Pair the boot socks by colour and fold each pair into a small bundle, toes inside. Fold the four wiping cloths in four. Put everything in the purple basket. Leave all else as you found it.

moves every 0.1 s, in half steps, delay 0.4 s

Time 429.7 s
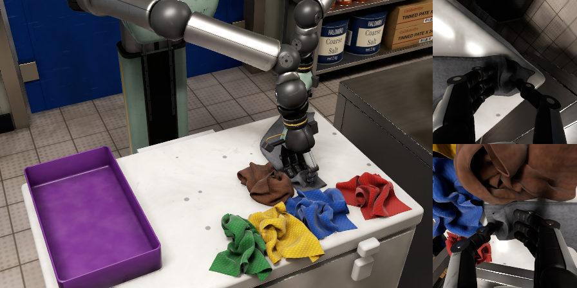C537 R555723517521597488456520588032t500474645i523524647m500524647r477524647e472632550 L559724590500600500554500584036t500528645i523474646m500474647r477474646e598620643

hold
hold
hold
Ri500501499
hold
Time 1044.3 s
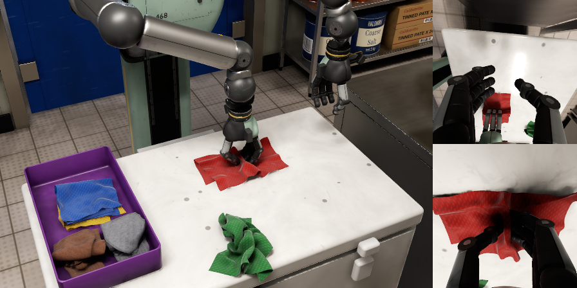C537 R515727534503600501591497541005t500491642i523513645m500514645r477514645e447623523 L575696555500600499543499410035t500527645i523474646m500474647r477474647e592600624

Ri500498500m500497500r500498500
Rt500504499
Ri500498500m500497500
Rr500499500
Rm500496499r500498500
Ri500498499
hold
Rt500504498
hold
Ri500499500
Rt500504499
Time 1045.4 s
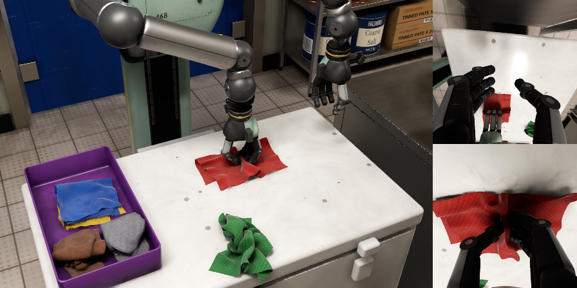C537 R515727534503600501591497541002t500492642i523509645m500513645r477510645e447623523 L575696555500600499543499410035t500527645i523474646m500474647r477474647e592600624

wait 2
R496496500m500495499
R496492500i500498500r500499500
R496488500499500502500t500504498
R497482503r500499500
R497476503t500504499m500494499
R497472501t500504499r500499500
R498468499i500499500
R497464501499500502500i500498500m500493498r500498500
R497458501t500505498
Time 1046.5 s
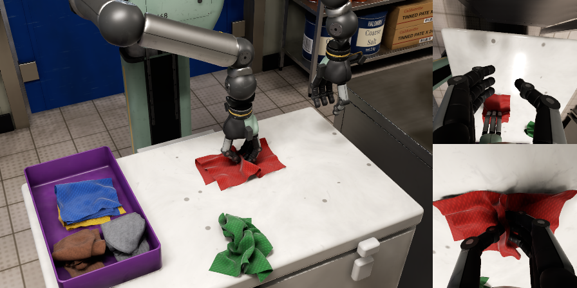C537 R515724535502600501591498541001t500494642i523508645m500513646r477509645e447621523 L575696555500600500543500410035t500527645i523474646m500474647r477474647e592600624

R499454502
R497450501499500502500e499468508
R497448501499498502500t500505498r500499500e502452516
R499448502499498502500i500499500e504448519
R497450501m500492497e501458515
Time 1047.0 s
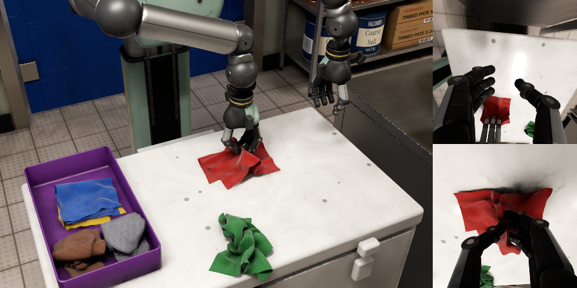C537 R515716534501600501591499541001t500494642i523507645m500513647r477508645e446617524 L575696555500600500543500410035t500527645i523474646m500474647r477474647e592600624

R497454501499498502500
R496456499499494502500i500499499
R493458497500484500500r500499500
R485458494500476500500
R476460491500472500500i500499500
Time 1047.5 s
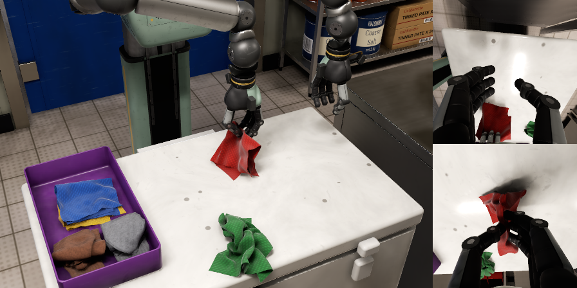C537 R515702535500600500591500542001t500494642i523506645m500513647r477507645e445605528 L575696555500600499543499410035t500527645i523474646m500474647r477474647e592600624

R470460488500472500500
R465462486502472501500e466460510
R462464483502472501500e464452516
R458468482500472500500t500506498e462462511
R458470482500472500500e459474506
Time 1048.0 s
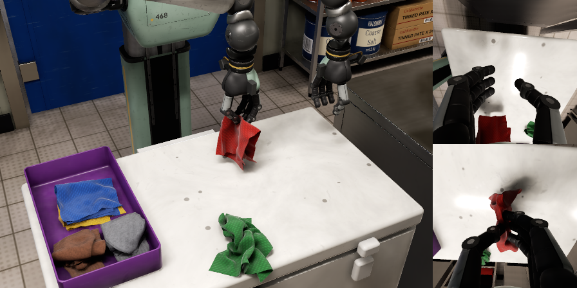C537 R512690533499600500581501559001t500494642i523505645m500513647r477506645e440596529 L575696555500600500543500410035t500527645i523474646m500474647r477474647e592600624

R457474479500472500500e460480504
R454474474500472500500r500499500
R451476471500474500500m500491497
R446476466502472501500
R443476463500472500500r500499499
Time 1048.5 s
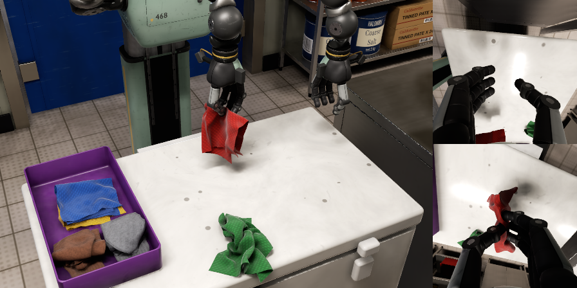C537 R503682528499600500565501576001t500495643i523505645m500513647r477506645e431588532 L575696555500600499543499410035t500527645i523474646m500474647r477474647e592600624

R442478461500472500500i500499500
R440480460500472500500
R440482455500472500500
R438486455500472500500
R439488457500472500500
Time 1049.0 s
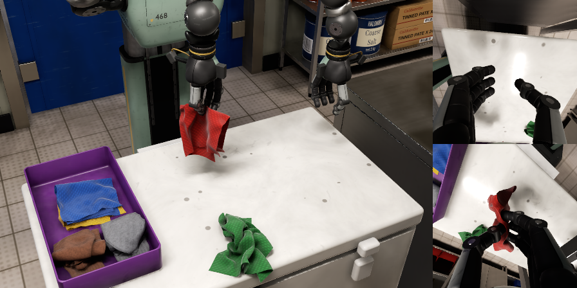C537 R490676520500600500542500591001t500495643i523505645m500513647r477506645e418583533 L575696555500600499543500410035t500527645i523474646m500474647r477474647e592600624

R440492460500472500500
R442494461500474500500
R440498460499476502500
R440498462499478502500
R437498458500478500500m500490497
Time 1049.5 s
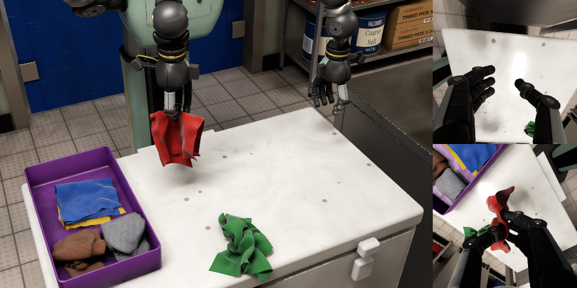C537 R474672508500600500518500598001t500495643i523504645m500513647r477506644e405582534 L575696555500600500543500410035t500527645i523474646m500474647r477474647e592600624

R435498458500478500500e472500506
R434498460500478500500e476498508
R438498461498478499500r500499500e479502505
R442498462498478499500t500506497e484504502
R443498463499478502500e484510498
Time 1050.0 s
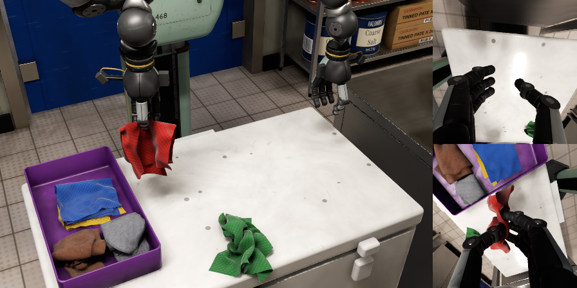C537 R458671496499600500495500600001t500495643i523504645m500513647r477506644e395583535 L575696555500600500543500410035t500527645i523474646m500474647r477474647e592600624

R448498467499478502500e484518492
R455500472500480500500
R459500478498482499500
R466500483496486499500
R471506487494490498500
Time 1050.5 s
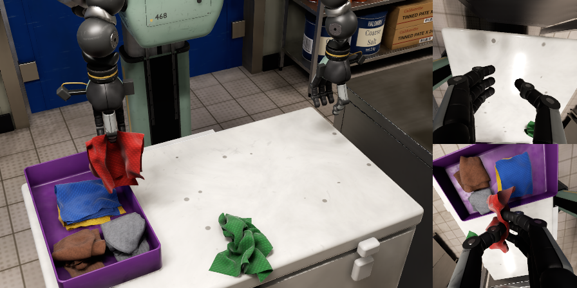C537 R441671485500600500474500597000t500495643i523504645m500513648r477505645e388583537 L574696555500600500543499410035t500527645i523474646m500474647r477474647e592600624

R473514487493494497500
R476524491493496497500e472526496
R479530492493498497500e469536490
R483534494493498497500e468540490
R487530495493498497500
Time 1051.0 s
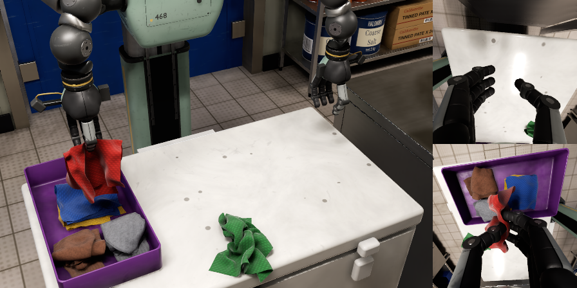C537 R431672478501600498460502592000t500495643i523504645m500513648r477505645e382586537 L574696555500600500543499410035t500527645i523474646m500474647r477474647e592600624

R493520502494498498500
hold
hold
R501496503
hold
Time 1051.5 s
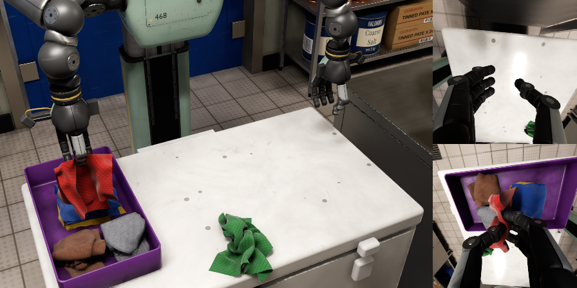C537 R426680475504600492458509590000t500495643i523504645m500513648r477505645e373594536 L574695555500600500543499410035t500527645i523474646m500474647r477474647e592600624

hold
hold
R501498503
hold
hold
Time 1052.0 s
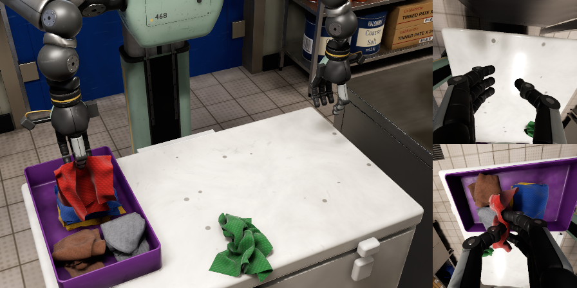C537 R426681475504599490457510590000t500495643i523504645m500513648r477505645e372595536 L574696555500600500543500410035t500527645i523474646m500474647r477474647e592600624

hold
hold
hold
hold
hold
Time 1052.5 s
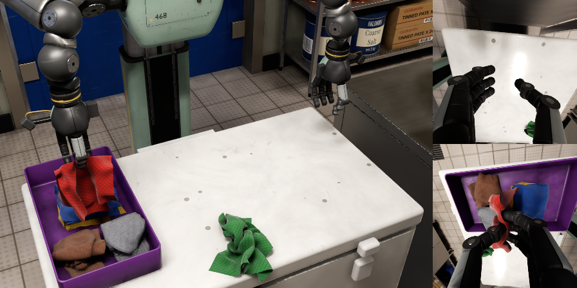C537 R426681475504599490457510590000t500495643i523504645m500513648r477505645e372595536 L574696555500600500543500410035t500527645i523474646m500474647r477474647e592600624

hold
R503508499491500496500e481522499
R504516495482500491500e458542503
R501520496479500488500e450552507
R503522499477500487500e450556508
R501526503478500489500e453556510
R500528504480500490500e457556511
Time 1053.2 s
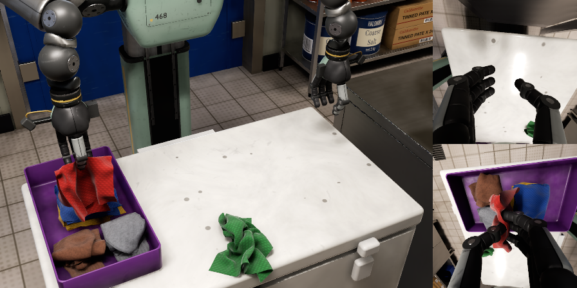C537 R426682475505599488457513589000t500495643i523504645m500513648r477505645e371597536 L575696555500600500543500410035t500527645i523474646m500474647r477474647e592600624

R500530506480500490500e457556516
R496528509481500493500e464554516
R495522513487500495500e473542513
R493516519e480526512
R491512524e483524511
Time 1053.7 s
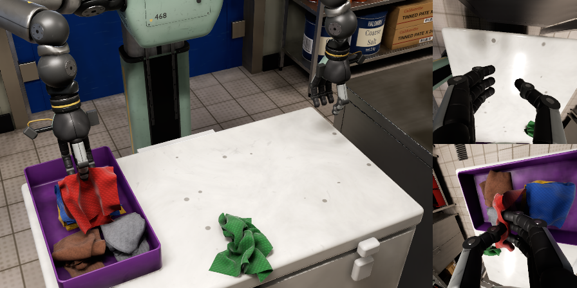C537 R427689474515594469460534585000t500495643i523504645m500513648r477505645e357612539 L574695555500600500543499410035t500527645i523474646m500474647r477474647e592600624

R488512530
R487514529
R487514527
R490516526502500501500
R491518522
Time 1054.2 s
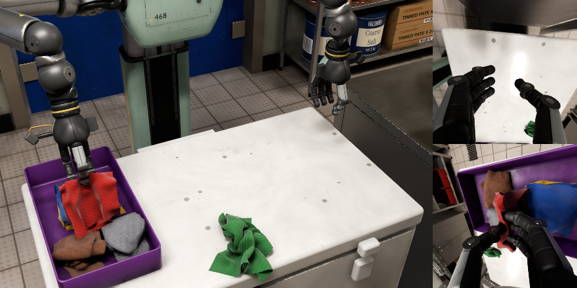C537 R425695478519590460462544581000t500495643i523504645m500513648r477505645e348624544 L574695555500600500543500410035t500527645i523474646m500474647r477474647e592600624

R491520522502500501500
R491520524
R491518524502500501500
R489518522502500501500
R489518522502500501500
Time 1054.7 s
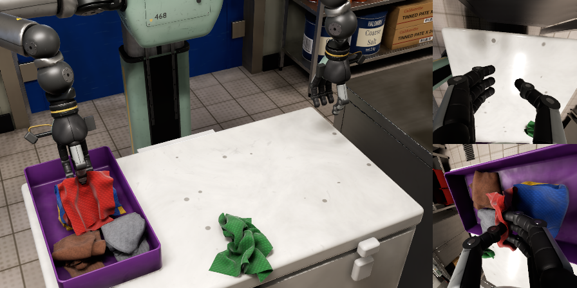C537 R422699484518590461461543582000t500495643i523504645m500513648r477505645e345627547 L574695555500600500543499410035t500527645i523474646m500474647r477474647e592600624

R491518522502500501500
R491516522504500501500
R491518524
R491516524502500501500
R489516524502500501500
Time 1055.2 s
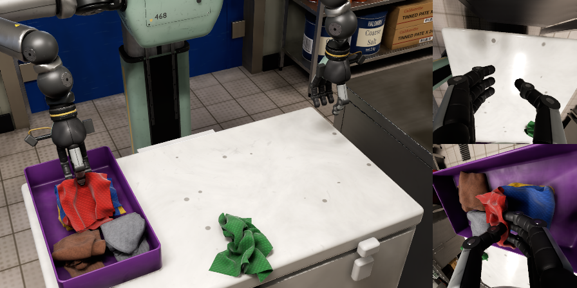C537 R419705489518591463461541582000t500495643i523504645m500513648r477505645e342630550 L574696555500600500543500410035t500527645i523474646m500474647r477474647e592600624

R489514524502500501500
R490514526501500503500
R490514526501500503500
R491512524502500501500
R494506517
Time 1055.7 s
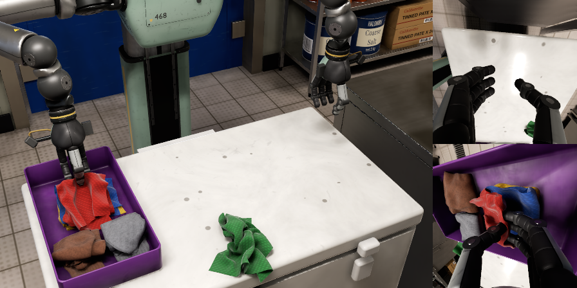C537 R417710495517592465461539583000t500495643i523504645m500513648r477505645e340633553 L574696555500600500543500410035t500527645i523474646m500474647r477474647e592600624

hold
hold
hold
hold
R499500502502500501500
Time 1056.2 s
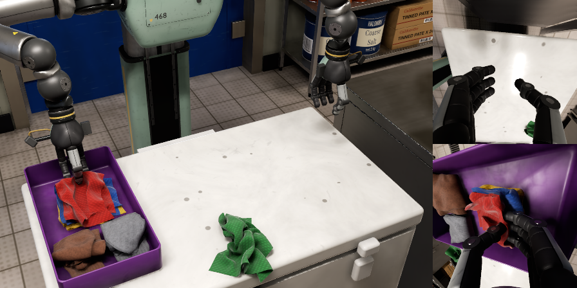C537 R414714501516593466461538584000t500495643i523504645m500513648r477505645e337636557 L574695555500600500543499410035t500527645i523474646m500474647r477474647e592600623

Rt500500499i500504500m500495497r500504500
R499500504502500501500t500489502i500512502m500503499r500512502
R499500504504500501500t500481502i500517502m500509499r500517502
Rt500481502i500515502m500511500
R500498504502500501500t500496501i500501500m500499500r500500501
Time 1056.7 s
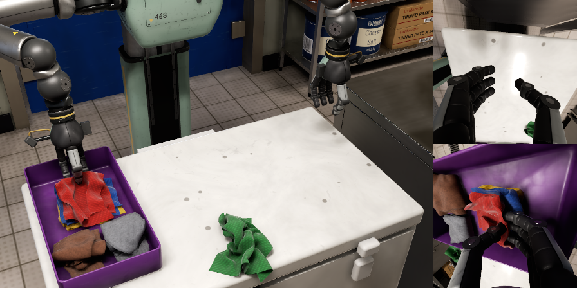C537 R414714501516593467460537584000t500495643i523504645m500513648r477505645e338636557 L574696555500600500543500410035t500527645i523474646m500474647r477474647e592600623

R500498506504500501500t500499500i500499500m500498500r500498500
Rt500499500i500501500m500501500r500501500
R499498504503500503500t500493500i500507500m500507500r500507500
R498498506503500503500i500508500m500508500r500508500
R497496507504500501500t500494500m500505500
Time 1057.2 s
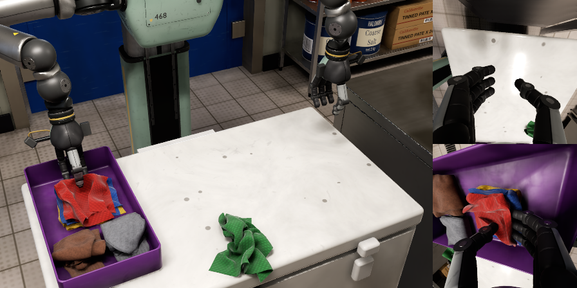C537 R414715501515594469460535585024t500479645i523520647m500521647r477520647e338635556 L574696555500600500543500410035t500527645i523474646m500474647r477474647e592600623

R497496507504500501500t500497500
R496494509507500503500i500501500
R496494511510500506500
R495490513512500507500
R495486513512500507500
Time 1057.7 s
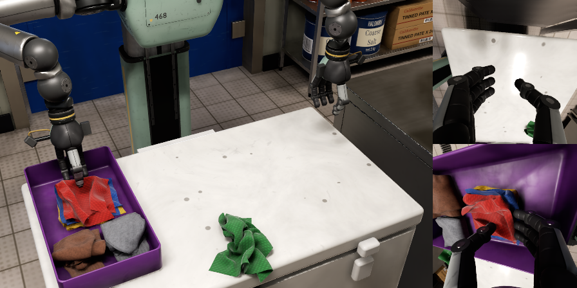C537 R413714502513595473460530586033t500474645i523525647m500525647r477525647e339634554 L574696555500600500543500410035t500527645i523474646m500474647r477474647e592600623

R496480509513500505500
R500474506511500504500
R501468503510500506500
R503460499510500506500
R503454497509500504500e522454483
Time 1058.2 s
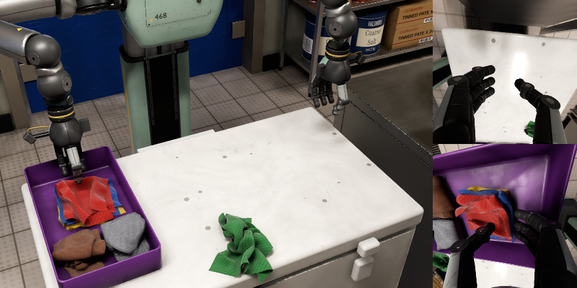C537 R412712505508598482458519589034t500473645i523526647m500525647r477526647e342631550 L574696555500600500543500410035t500527645i523474646m500474647r477474647e592600623

R501450496509500504500e522440487
R499442491509500505500e526430489
R498440489509500505500e532430489
R498432482509500505500e535426492
R497434480509500504500e536430495
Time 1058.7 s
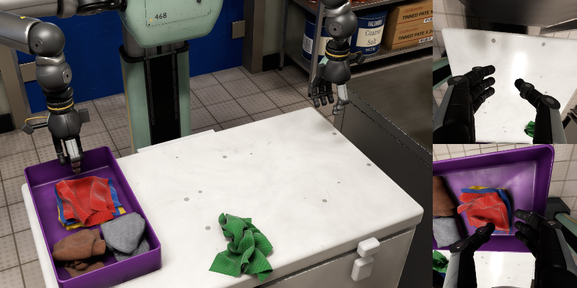C537 R412704505505600491458510590034t500473645i523526647m500525647r477526647e346625546 L574696555500600500543500410035t500527645i523474646m500474647r477474647e592600623

R499456487506500502500e525454497
hold
hold
hold
hold
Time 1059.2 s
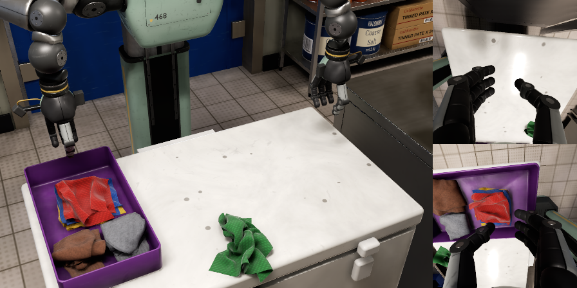C537 R411687501501600500457501591034t500473645i523526647m500525647r477526647e353606545 L574696555500600500543500410035t500527645i523474646m500474647r477474647e592600624

hold
hold
R501500503
hold
hold
hold
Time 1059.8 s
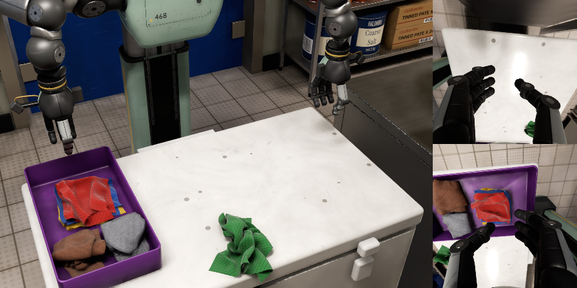C537 R411686500500600500457500590034t500473645i523526647m500525647r477526647e354605545 L574696555500600500543499410035t500527645i523474646m500474647r477474647e592600624

R505500504t500499500m500501500 L477504476498504499500t500497500i500503500m500504500r500504500
R511502504 L456510449496510499500t500495500i500505500m500505500r500505500
R512504502 L445512436494512498500m500505500r500505500
R512502502 L447512439494512500500t500495500i500505500m500505500r500505500
R513500505 L448512441492514499500t500495500i500505500m500505500r500505500
R514500508 L451512445492514499500t500495500i500505500m500505500r500505500e465504446
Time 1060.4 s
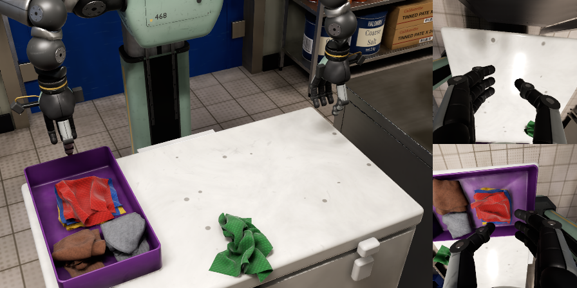C537 R412686501500600500457500590035t500473645i523526647m500526647r477526647e355604544 L571696551500600499541499409032t500526645i523475646m500476647r477476647e589601618

R516502508 L451510443492512499500t500495500i500505500m500506500r500505500e463504447
R515502506 L453512445494512500500t500495500i500505500m500506500r500505500e466510450
R516502504 L453512445493512502500t500495500i500505500m500506500r500505500e465512452
R516502504 L456512447492512499500t500495500i500505500m500506500r500505500
R517502506 L456512447492512499500t500495500i500505500m500506500r500505500
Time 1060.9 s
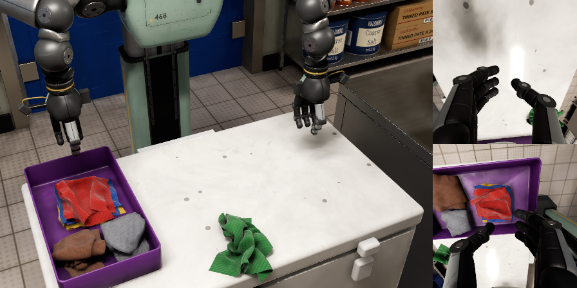C537 R416687501500600500457500590036t500472645i523526647m500526647r477526647e357604543 L558700536501600494530493405020t500520645i523482647m500483647r477483647e582602606

R517500506 L456512449494510500500t500495500i500505500m500506500r500505500
R519500505 L457512449494508500500t500495500i500505500m500505500r500505500
R521500506 L453512445494508500500t500495500i500505500r500505500
R521502506 L451512443494508498500t500495500i500504500
R519502505 L451512445496506499500t500497499i500502499m500503499r500502499
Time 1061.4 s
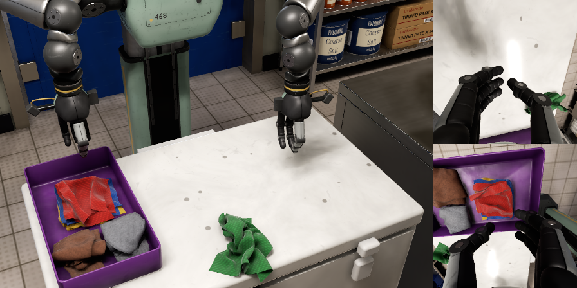C537 R420688501500600500457500590036t500472645i523526647m500526647r477526647e359602541 L546703520501599488519488403005t500513645i523489647m500491647r477489647e572604593

R519500505 L452512447496506499500t500496498i500502499m500504498r500502499
R523500507 L453512445494506500500r500502499
R523502507 L456512449494506500500
R523500507 L460512453494506498500
R523500507 L462514455494508498500t500497499
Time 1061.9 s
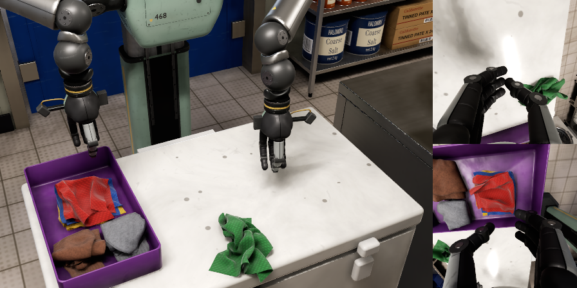C537 R425689502500600500457500590036t500472645i523526647m500526647r477526647e364601538 L532707503501599484512484402000t500508645i523495646m500494648r477496646e556610579

R521502506 L466514459494508498500
R522502504e525490490 L476514467496506500500
R524500505 L481512471496506500500
R523500507 L490514481496504499500
R523502507 L496516488496504499500
